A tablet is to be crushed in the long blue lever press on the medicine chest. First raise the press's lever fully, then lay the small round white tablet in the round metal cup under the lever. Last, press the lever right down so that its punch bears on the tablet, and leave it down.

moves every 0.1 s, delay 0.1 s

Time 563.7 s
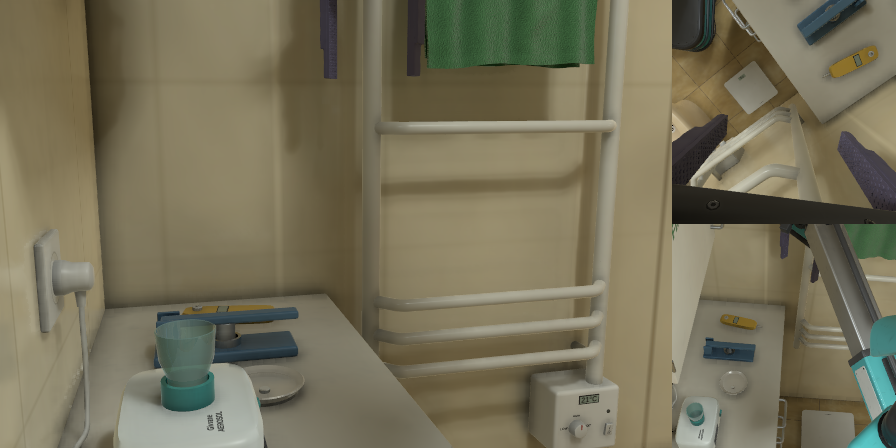C510 R510488497500600500415500553128e524427478

hold
R501502493499501502500
R502505483497503505494
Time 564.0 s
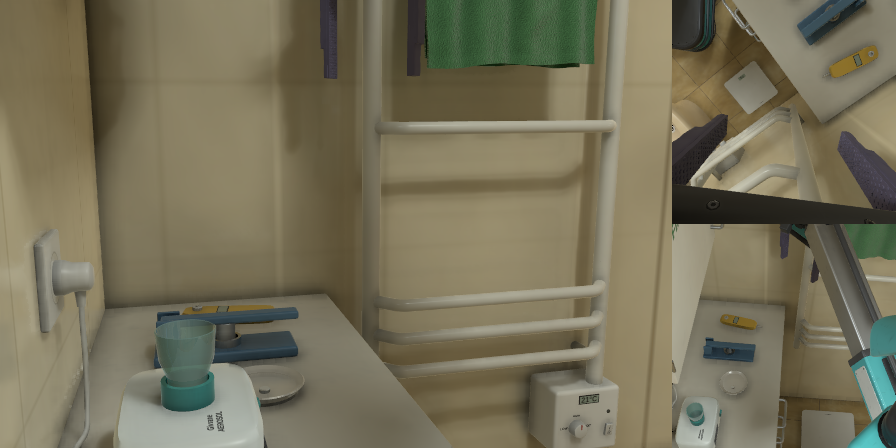C510 R510489496499600499415499553128e525427477

R504510472494506508500
R504514463492508510486
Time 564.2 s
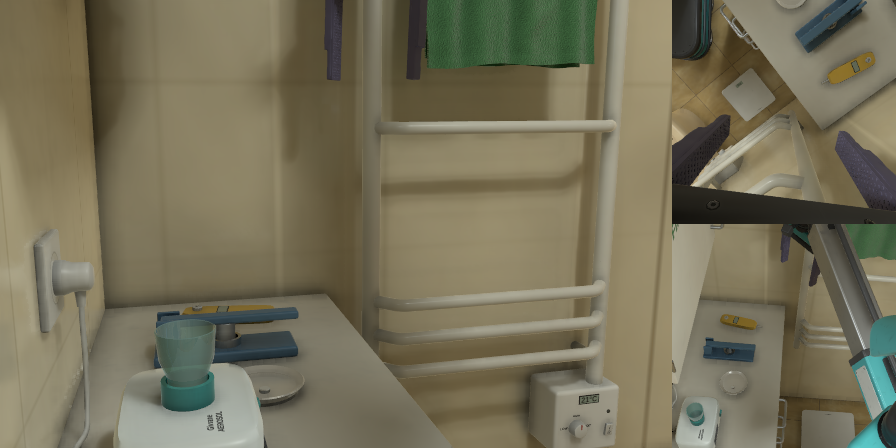C510 R511491490493600496418497557122e530429474

R503520458491509512500
R501524457491509513487
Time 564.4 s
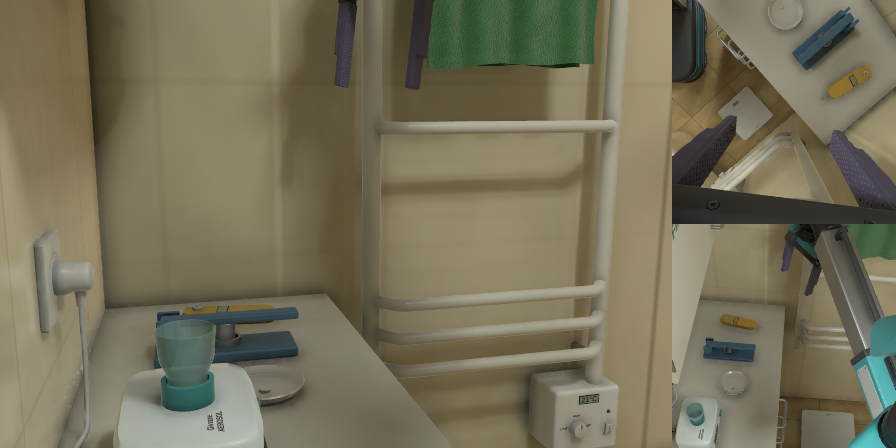C510 R511495481484598491422494563108e536434468

R499529461490510513500
R497532465490510513486
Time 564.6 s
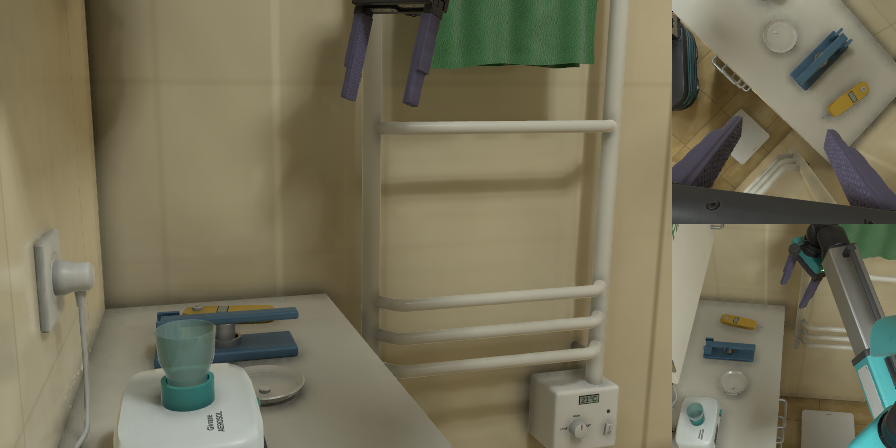C510 R511501472474595486428491569095e543442463

R494536469490510513500
R492538473490509513487
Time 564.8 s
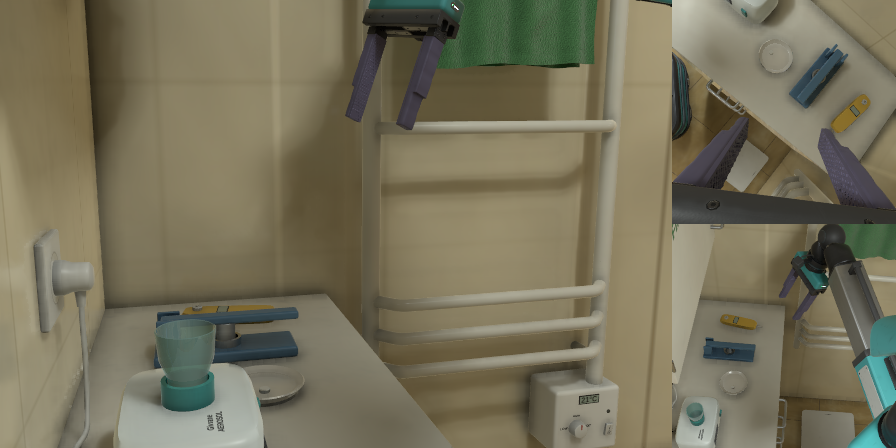C510 R510509465463591481434489575081e549451458

R489541479491509513500
R487542484491510513487
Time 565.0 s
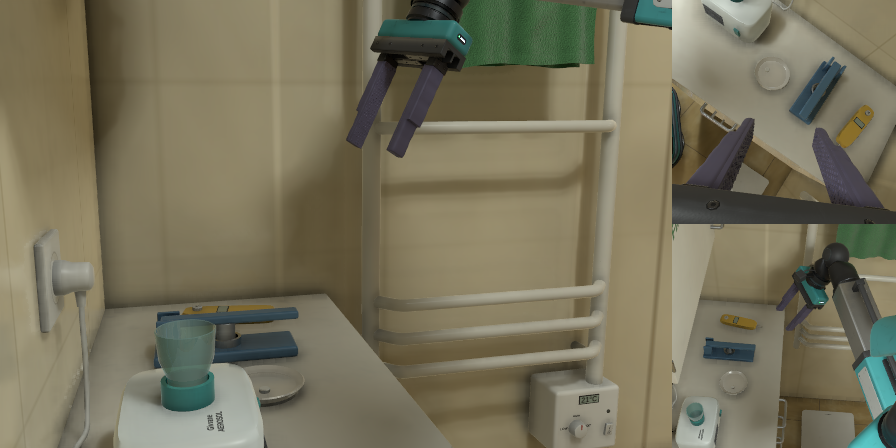C510 R508517461454586478441488580068e553462455

R485543489490510513500
R484543494490510513493
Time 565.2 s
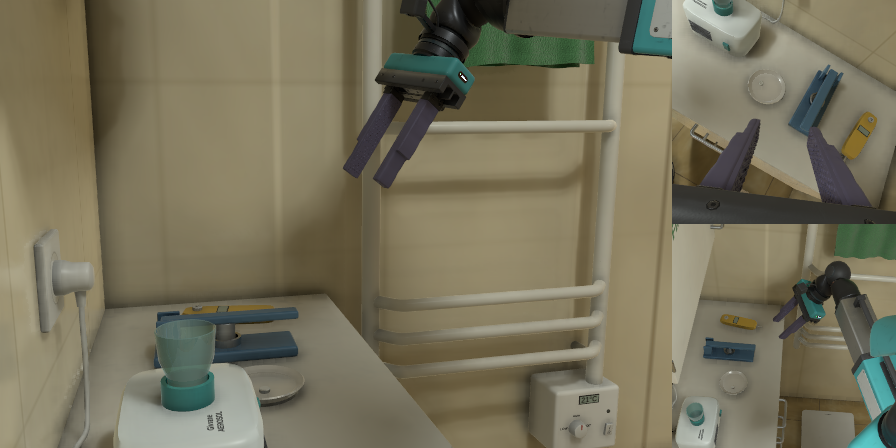C510 R504527458444579476448489585055e557474454

R483543500491510513500
R482542503491509513500
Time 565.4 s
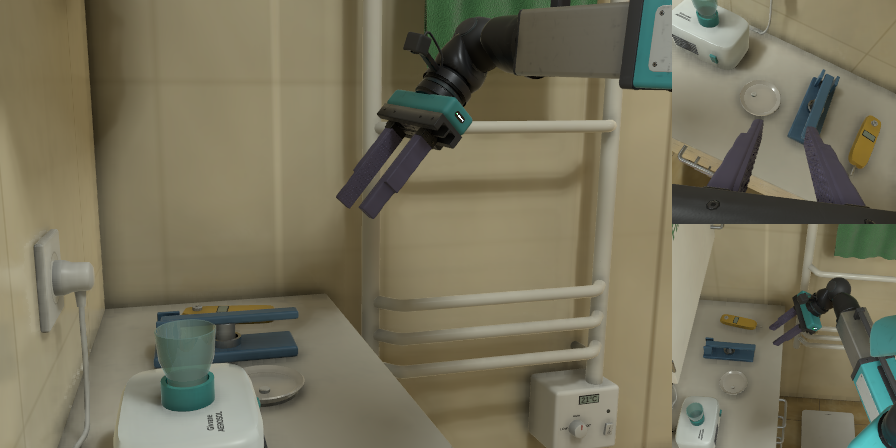C510 R501536458435571475456490589048e559487454

R480542506491509513500
R480541510491510513500
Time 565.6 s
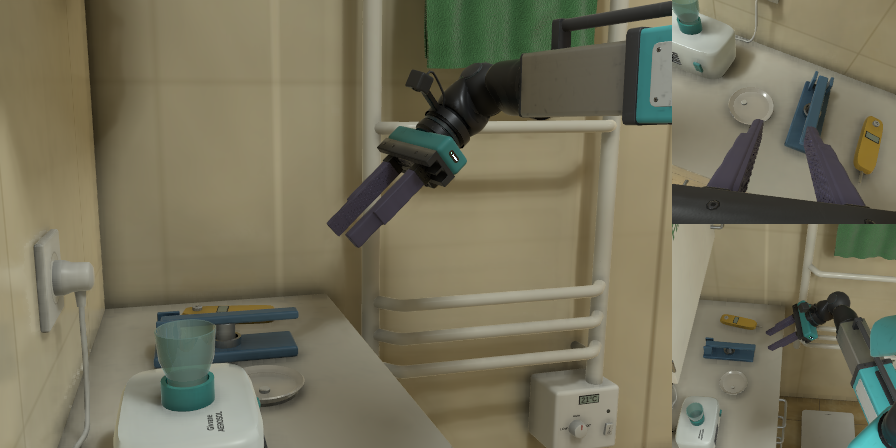C510 R496545459426563475462492592048e560500455

R480538514492510513500
R480536517492510512500
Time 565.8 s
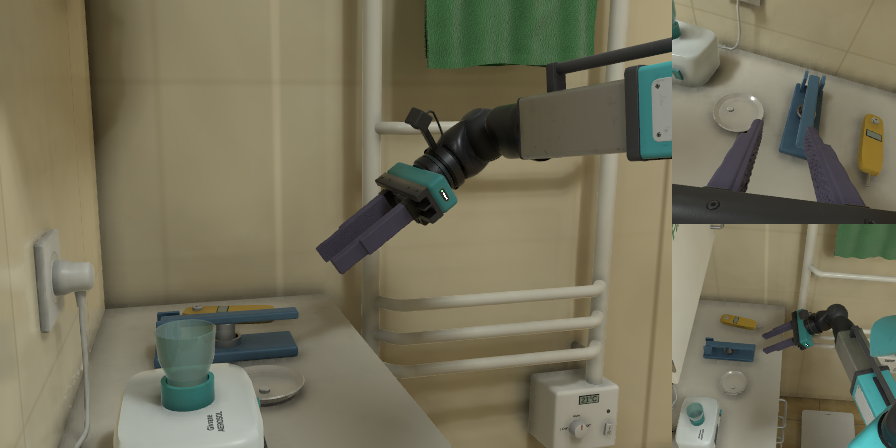C510 R492554462419554477470495595048e561512456

R482531517493508510500
R486525514495506507500
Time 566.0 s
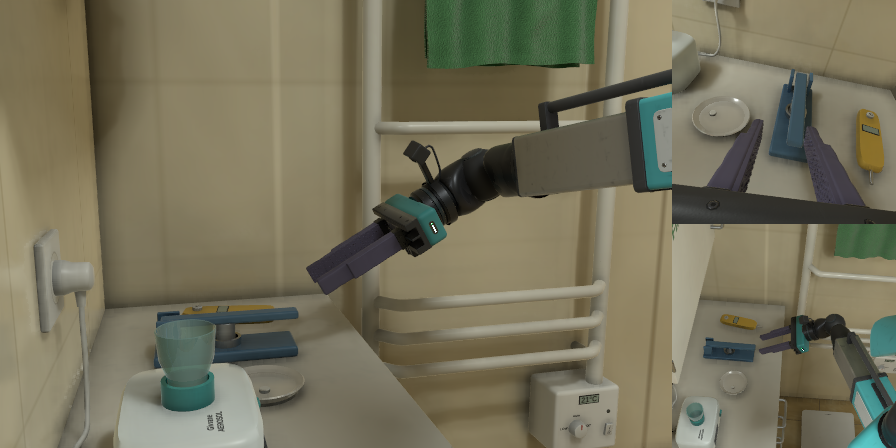C510 R488561465414546479476499597048e560523459

R492515509497503504500
R497506504
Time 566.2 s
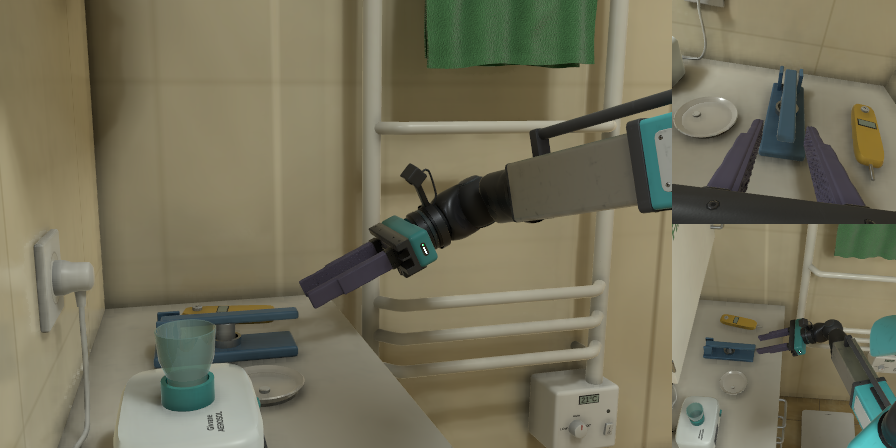C510 R486565467411542480478500598048e560529460

hold
hold
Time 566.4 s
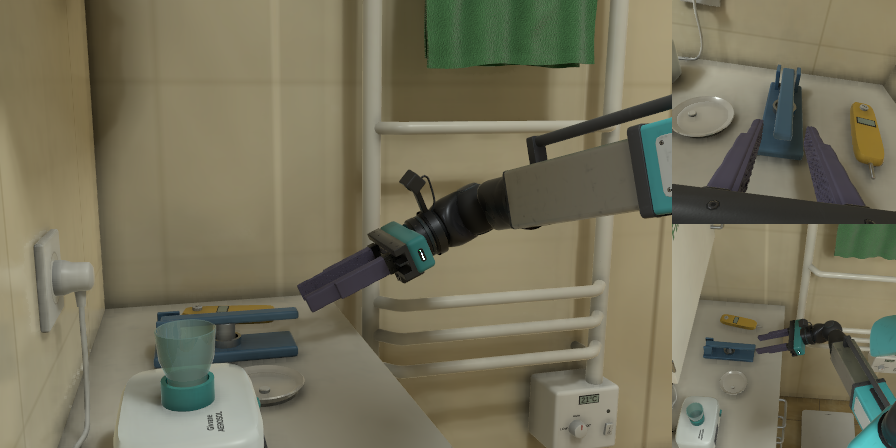C510 R486565468411542480479500598048e560529461

hold
hold
R489507497
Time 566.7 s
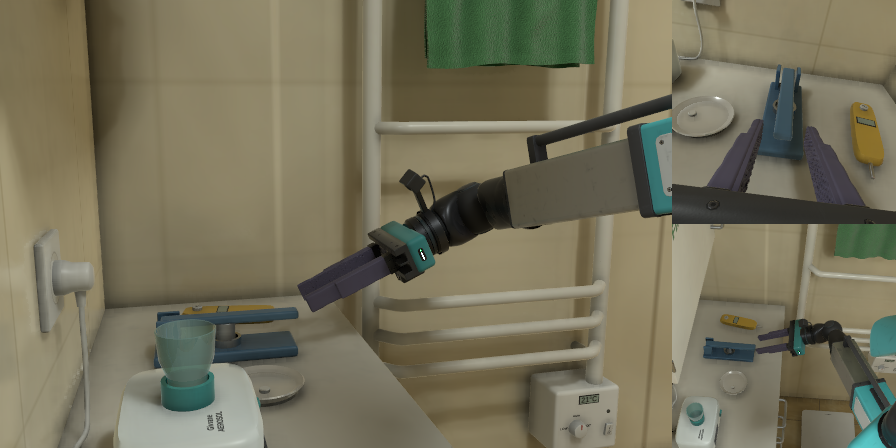C510 R486565468411542480479500598048e560529461

R479513495
R476515495
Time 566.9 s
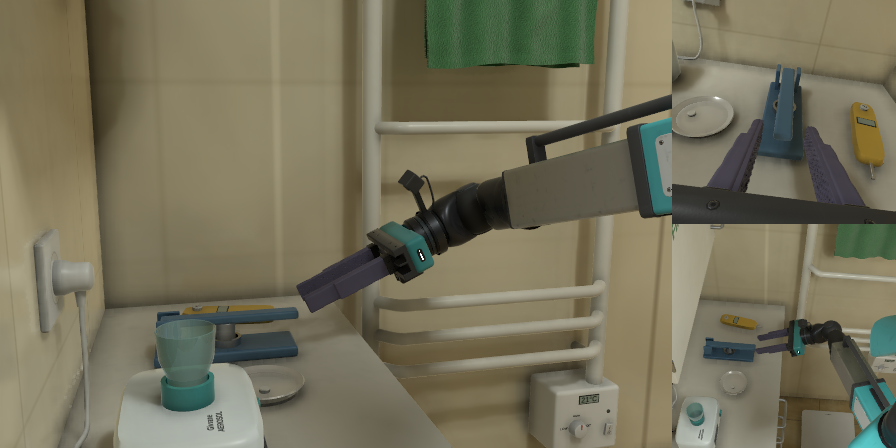C510 R483567467411542480479500598048e556531460

R480513496
R489508497
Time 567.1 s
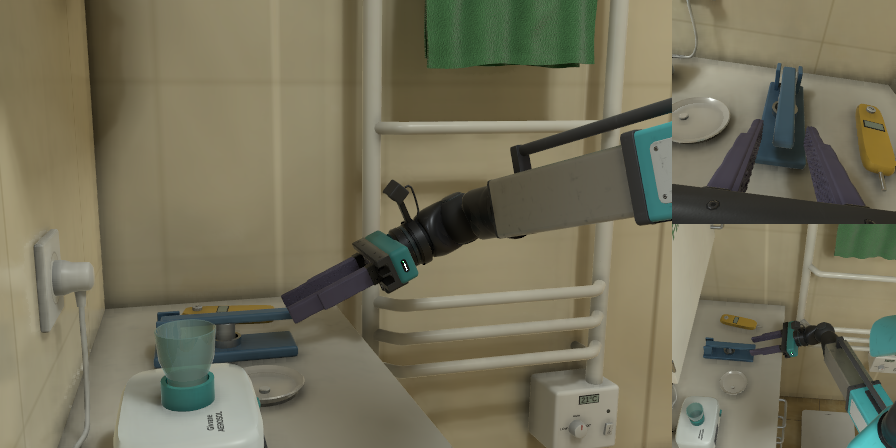C510 R477570466411542480478500598048e551534459

hold
hold
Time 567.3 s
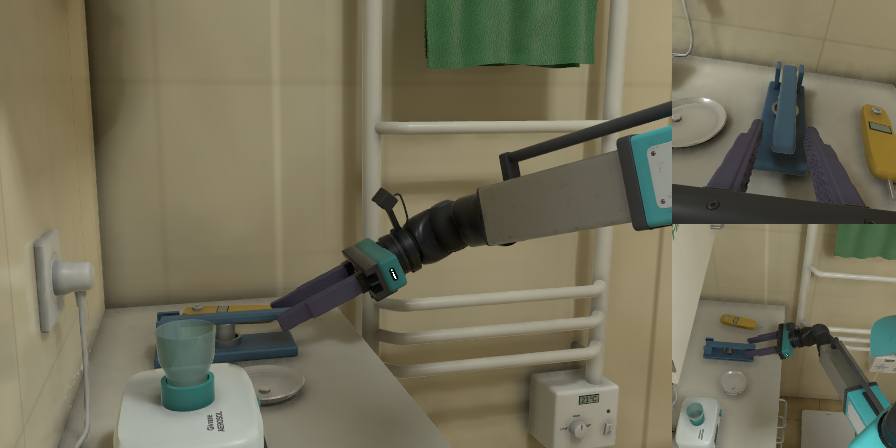C510 R476571466411542480478500598048e551534459

R500499500500500500474
hold
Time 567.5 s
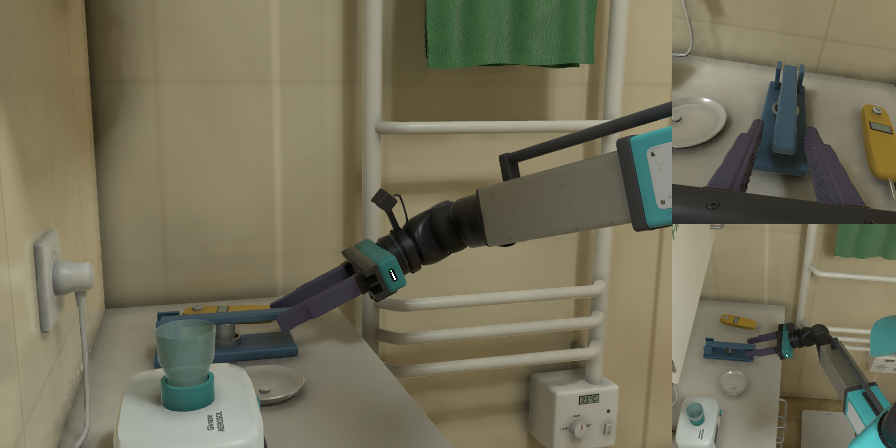C510 R476571466411542480478500598048e551534459

hold
hold
hold
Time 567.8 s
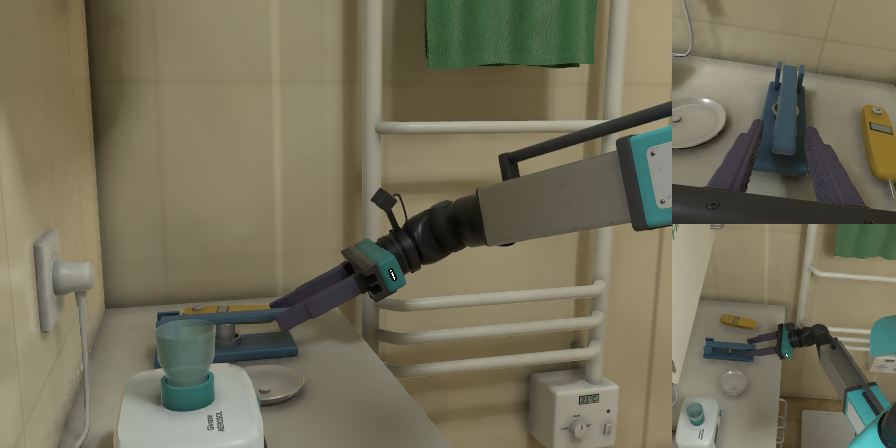C510 R476571466411542480478500598033e551534459

hold
R500500500500500500497
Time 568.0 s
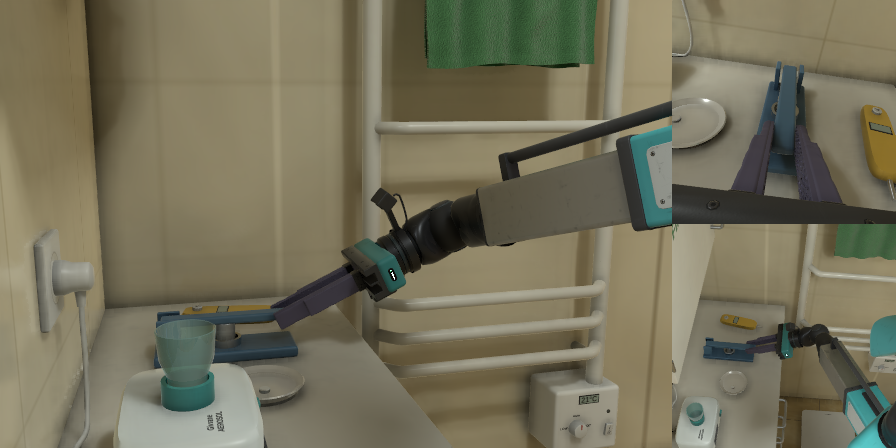C510 R476571466411542481479500598024e551534459

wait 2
R499489500
R498476499
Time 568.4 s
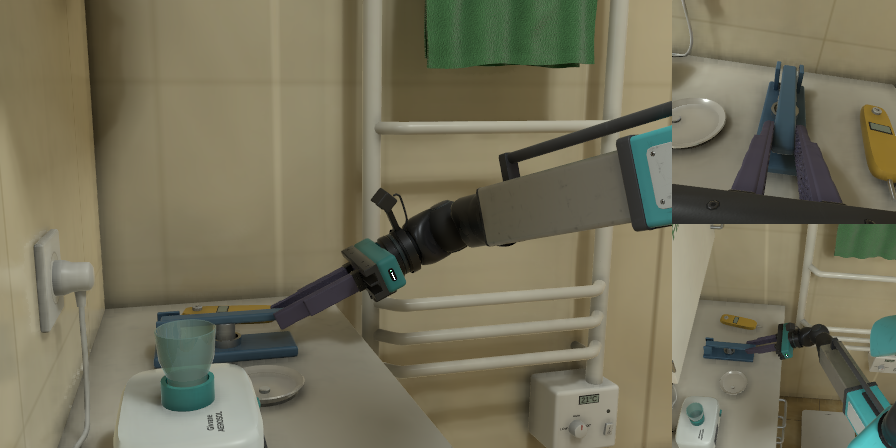C510 R476571466411542481479500598024e551533459

R493462498
R487455497500500500500
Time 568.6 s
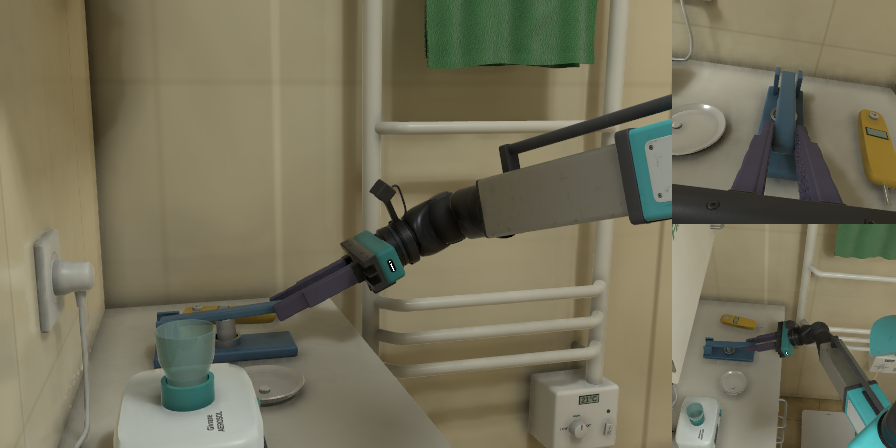C510 R475565465412543481479500598024e549526458

R481454496501500497500
R476458495501500494500
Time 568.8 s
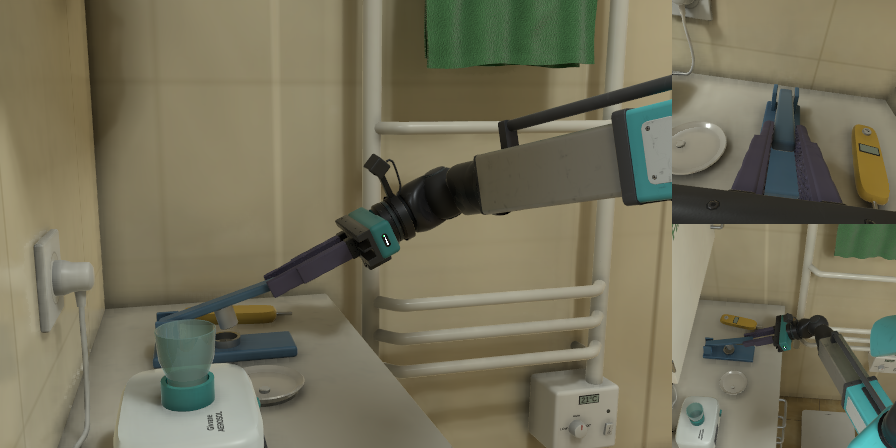C510 R472555465413545481479500598024e546516457

R476467495503500489500
R478476495503500485500
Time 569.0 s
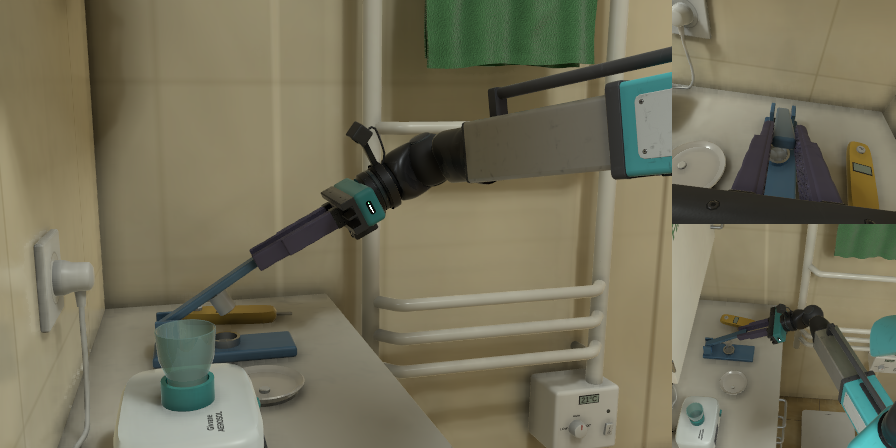C510 R466547464416550482479500598024e538505456

R480482495503500484500
R481485495504499484500
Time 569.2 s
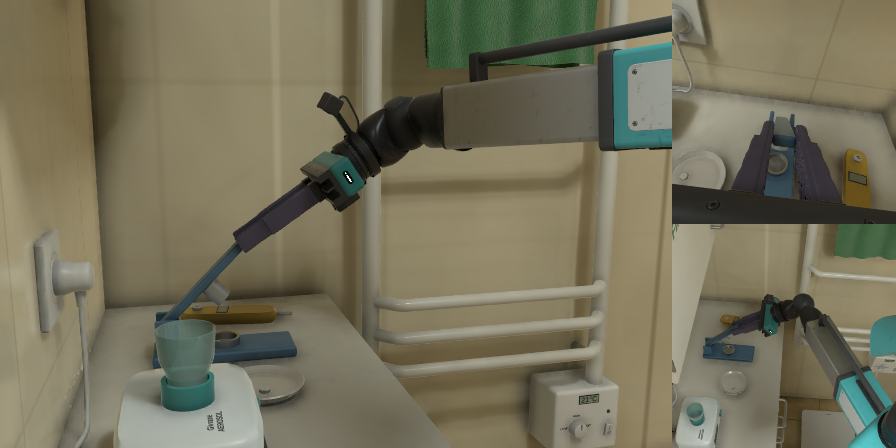C510 R462542463423561483479500598024e530496455

R481488495504499483500
R480489495504500483500
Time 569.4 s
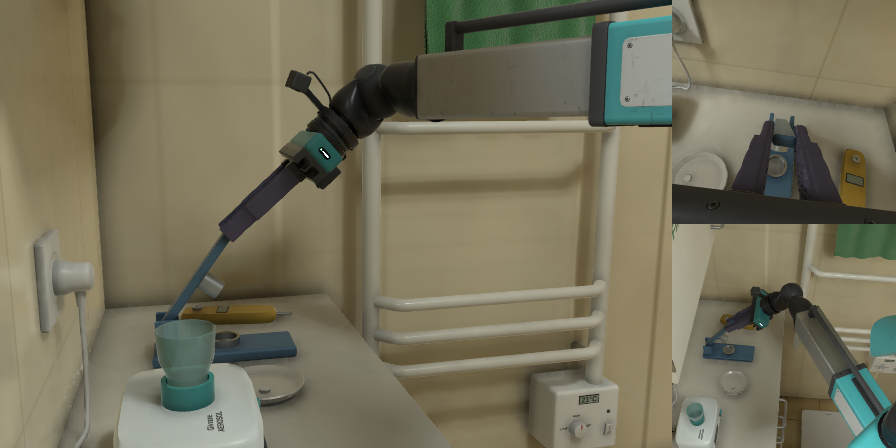C510 R458539462432571485479500598024e520487453

R480491495503500484500
R481493496503500486500
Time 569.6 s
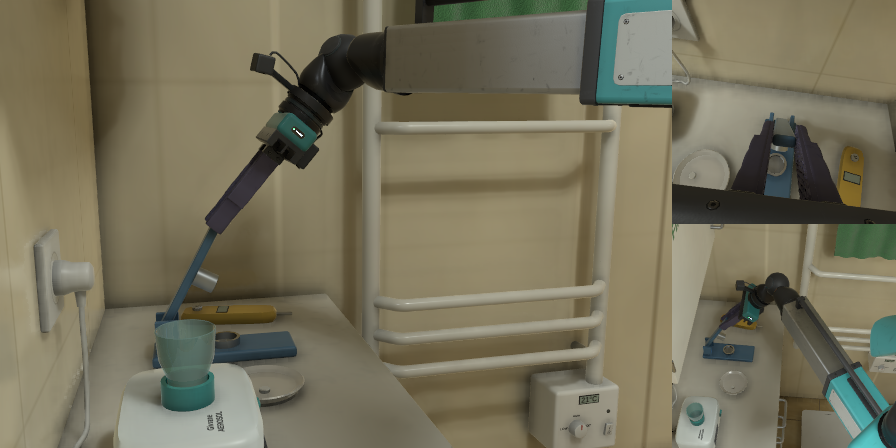C510 R454537461442580487479500598024e509480452

R485495497503500489500
R489497498502500492520
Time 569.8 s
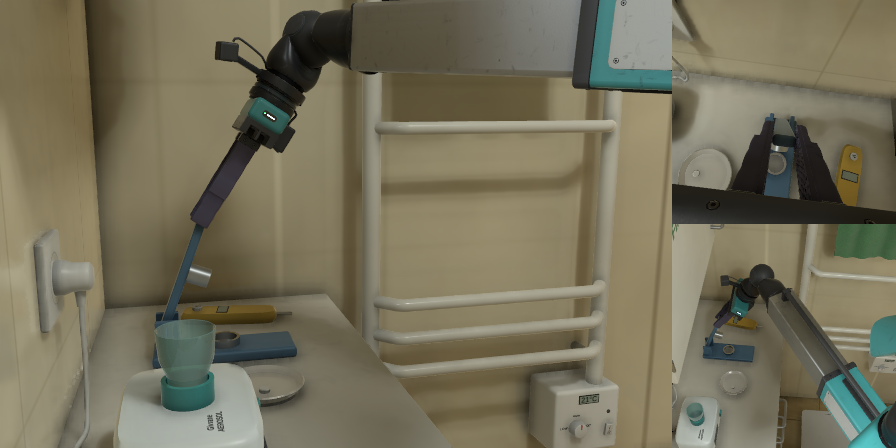C510 R450536460451587489479500598024e501476450

R494499499501500496500
hold
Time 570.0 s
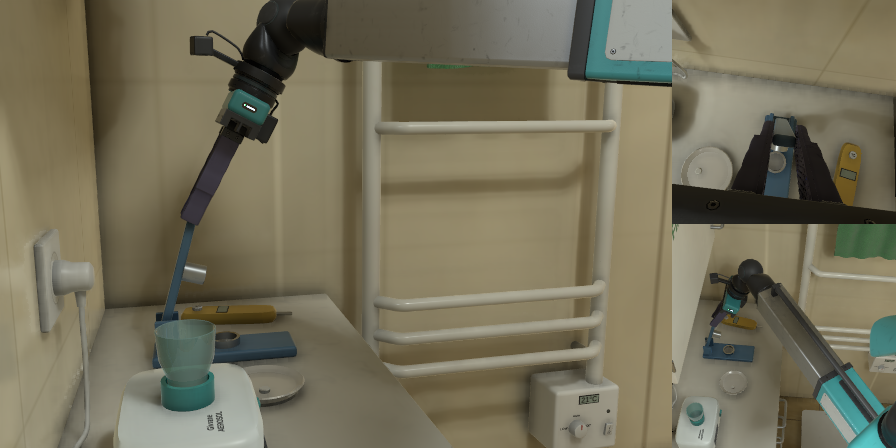C510 R448535460456589491479500598024e497475450

hold
hold
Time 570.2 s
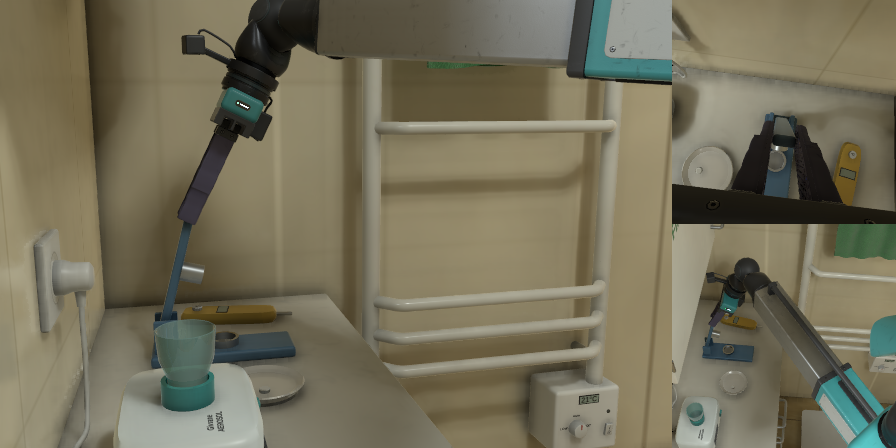C510 R448535460456589491479500598043e497475450

R500500500500500500500
hold
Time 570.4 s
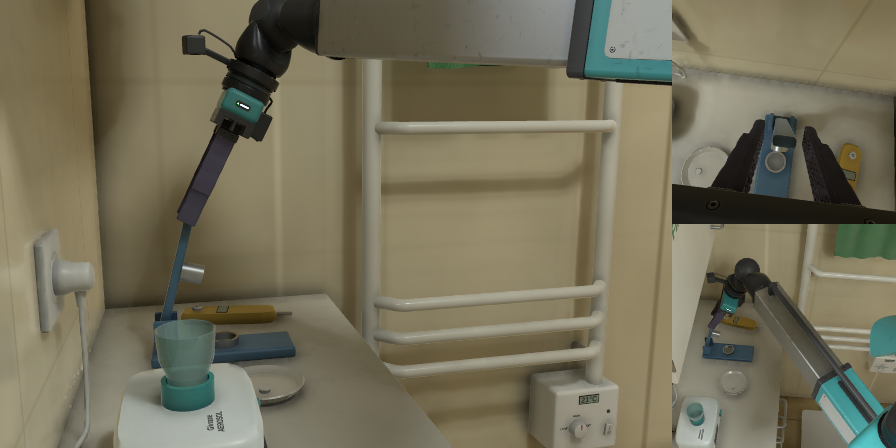C510 R447535459456589491479500598044e497475450

hold
R512500502
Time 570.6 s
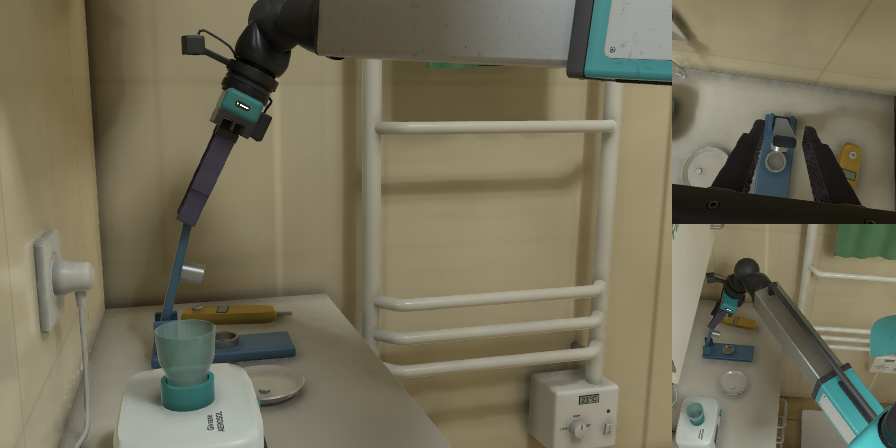C510 R447535459456589491479500598044e497475450

R525500504
R538503500
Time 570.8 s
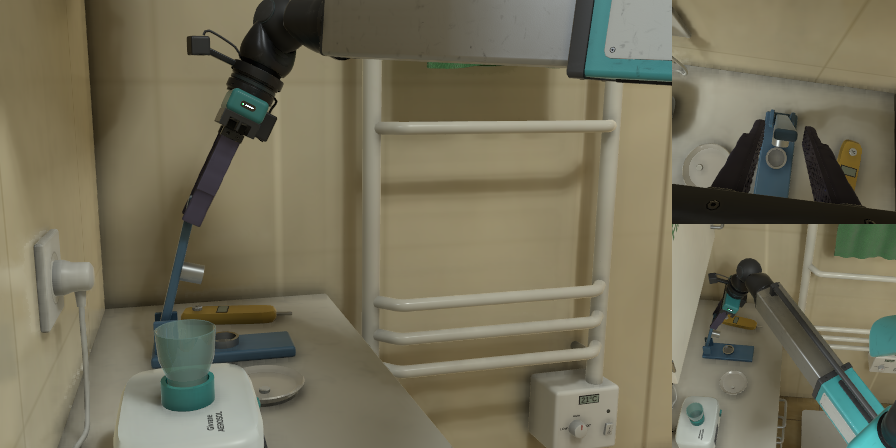C510 R452535460456589491479500598044e502475450

R544507493500500500497
R544513482
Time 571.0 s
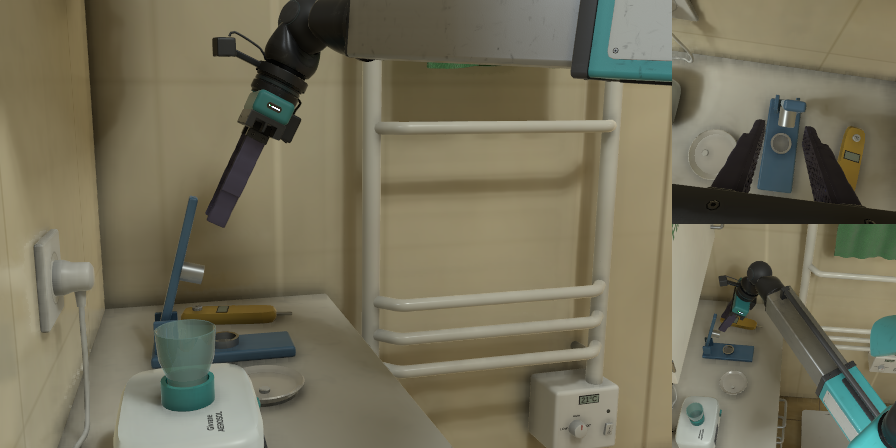C510 R462537459456589491479500598044e511476448

R539519471
R532524465500500500489
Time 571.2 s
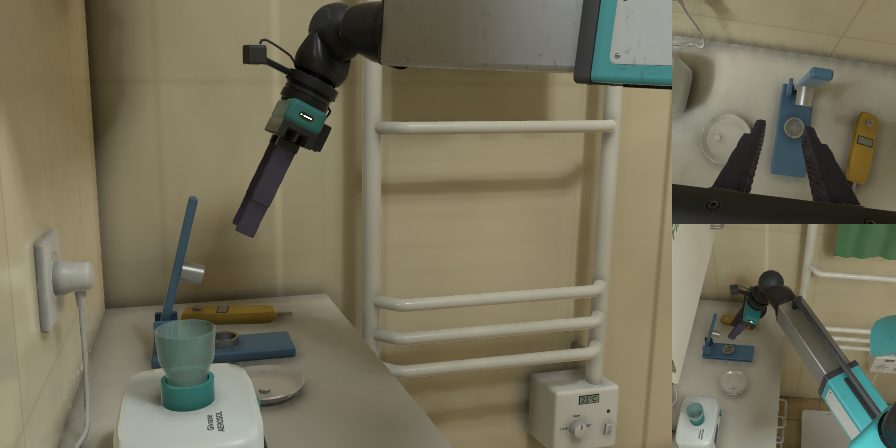C510 R470541453456589491479500598041e519480442

R526528462499500500483
R520533462
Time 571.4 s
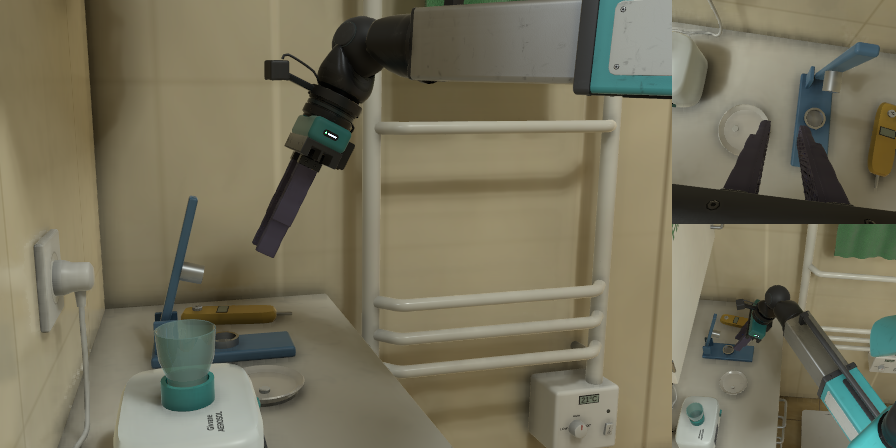C510 R476547445455589491479500598024e526485434

R515536463500500499497
R511539468
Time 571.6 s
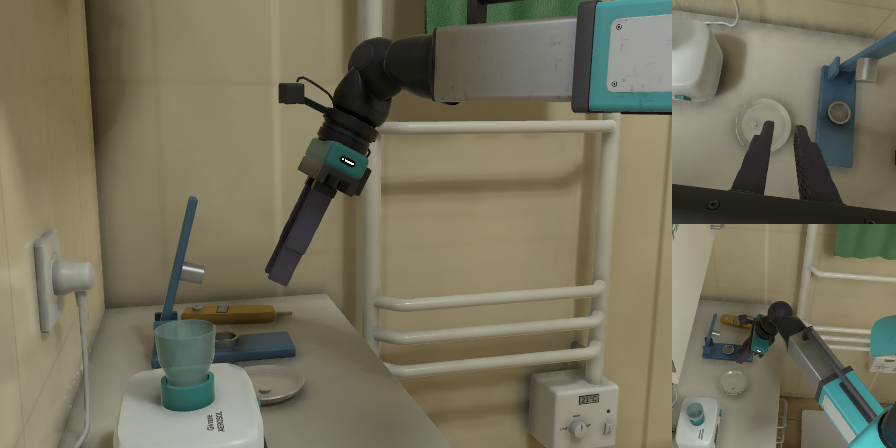C510 R479554437455589491479500598021e529492426

R507541475
R503537484
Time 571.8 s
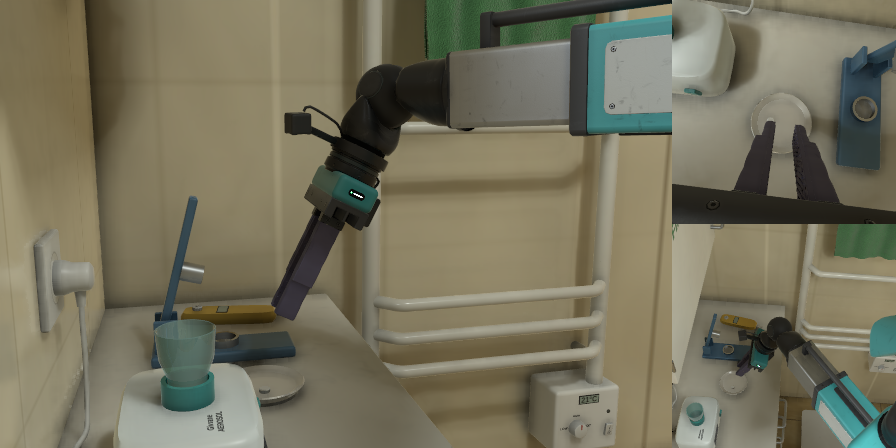C510 R481563431456589491479500598021e531499421

R500529491
R500516497
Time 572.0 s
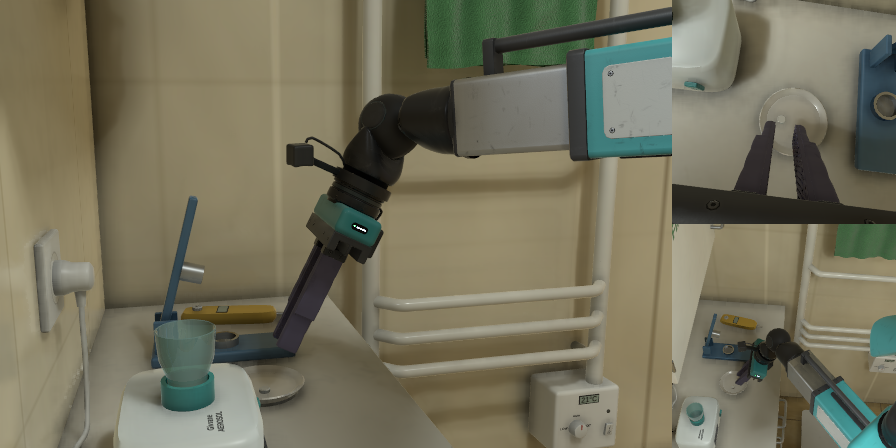C510 R481570429456589491479500598021e531505419

hold
hold
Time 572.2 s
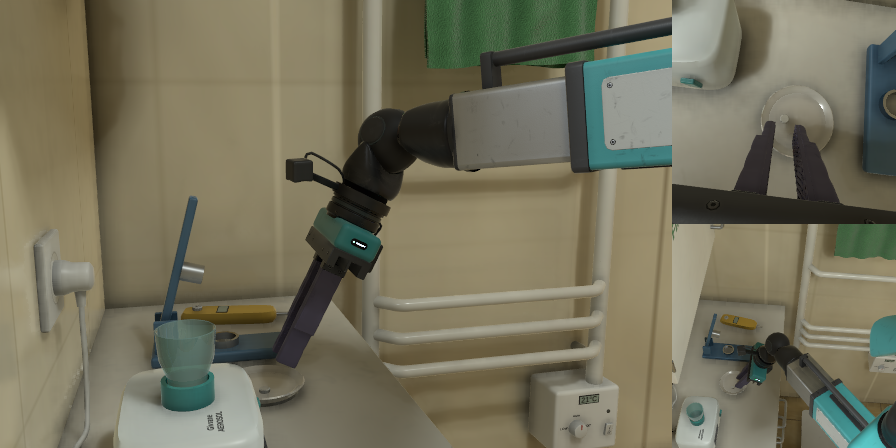C510 R481571429456589491479500598021e531506419

R500500500
R499501500
R492504498
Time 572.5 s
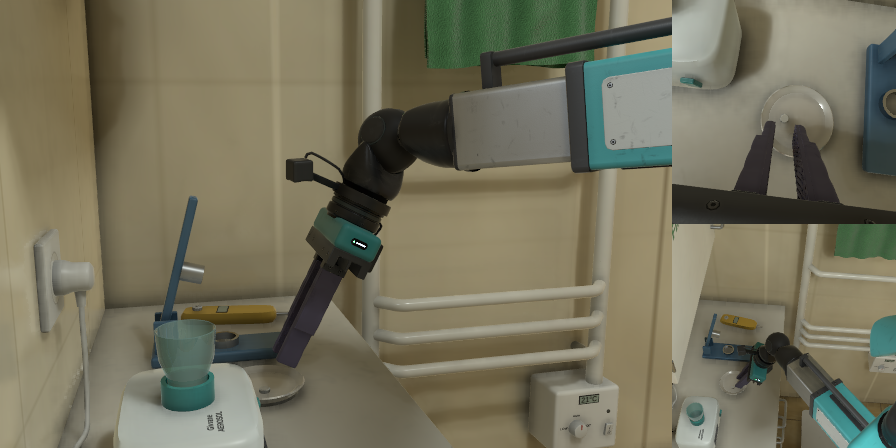C510 R481571429456589491479500598021e531506419

R485509497
R483514496
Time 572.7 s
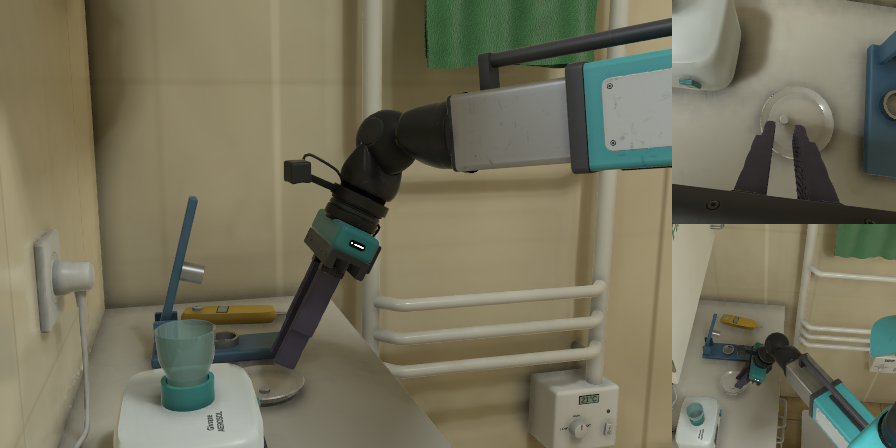C510 R479573428456589491479500598021e528508419

R486515497
R491513498
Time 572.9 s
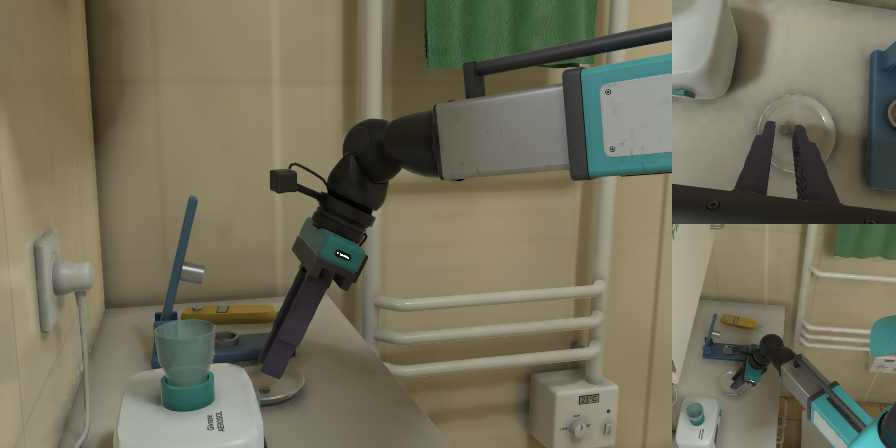C510 R475576427456589491479500598021e525510418

R496510499
R499506500
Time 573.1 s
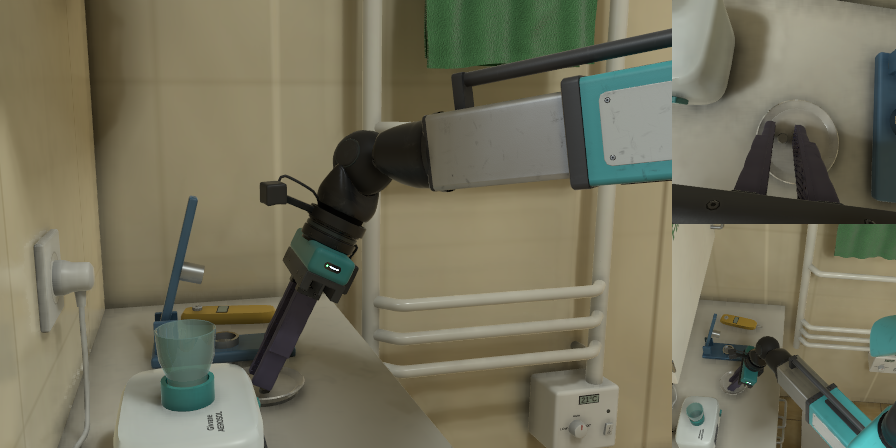C510 R473579427456589491479500598021e524512418

hold
hold
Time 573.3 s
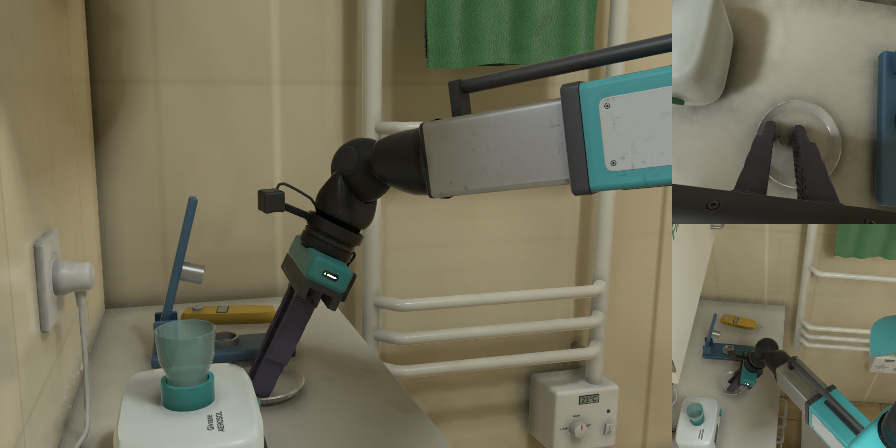C510 R473580427456589491479500598021e524513418

R500500500500500500489
hold
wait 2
